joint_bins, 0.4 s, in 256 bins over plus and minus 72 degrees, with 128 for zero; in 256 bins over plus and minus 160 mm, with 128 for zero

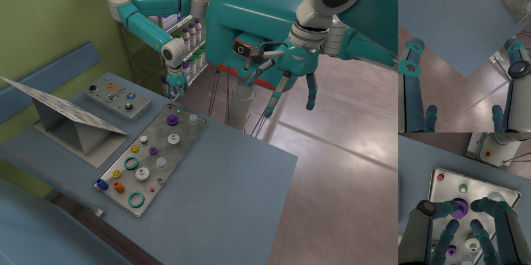R joints 75 65 -85 135 79 -75 23, 311 -219 981, 0 1 -100, 44 90 1, 28, tips 0 -21 123, 20 0 123, 0 21 123, -20 0 123. L joints 101 53 -60 92 -70 111 -23, 433 177 1279, 0 1 -100, 0 -100 -1, 126, tips 0 73 123, 73 0 123, 0 -73 123, -73 0 123. Torso joints 532. Base. Camera 825 184 1578, -52 -28 -81, -52 85 3

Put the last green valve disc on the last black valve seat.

123 125 125 125 121 130 132 57 128 128 128 128 128 128 128 128 128 128 128 128 128 128 128 128 128 128 128 255 128 128 128 128 128 128 128 128 128 128 128 128 128 128 128 128
